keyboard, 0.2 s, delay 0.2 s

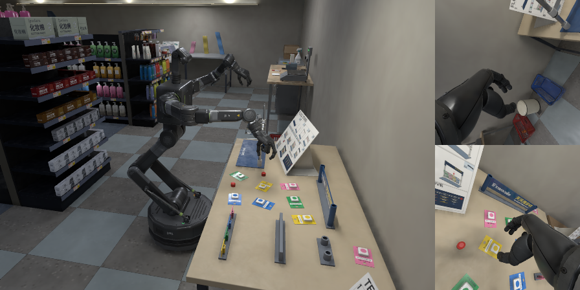R 254 662 1393, -3 100 -5, 85 0 -52, 53, tips 15 13 125, 23 81 126, 7 80 125, -10 40 66, -21 39 59. L 214 474 2259, 22 88 43, -89 0 46, 32, tips 15 -23 124, 24 -70 125, 6 -71 125, -10 -40 66, -21 -39 59. Base. Camera 827, 0 40 92, 100 -1 0

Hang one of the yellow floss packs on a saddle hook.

R> a2 f33 s17 i1 l1 L> x1
